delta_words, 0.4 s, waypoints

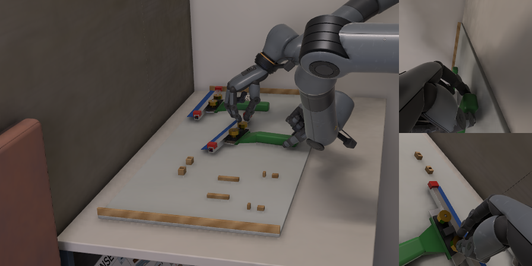R 85 589 1641, -5 100 -1, -99 -5 -11, 4, tips 17 37 123, 24 58 125, 6 57 125, -13 40 67. L 198 625 1554, -62 72 32, -28 18 -94, 10, tips 14 -28 123, 25 -64 125, 6 -45 63, -14 -43 56. Camera 650, -2 36 93, 100 5 0

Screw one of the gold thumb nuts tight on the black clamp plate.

R left 1 ccw 24 close 1t500500500i500500500r500500500 L down 5 near 1 tipnear 1 cw 1 tipleft 1 close 10t505473491i497530487m500500500r500500500
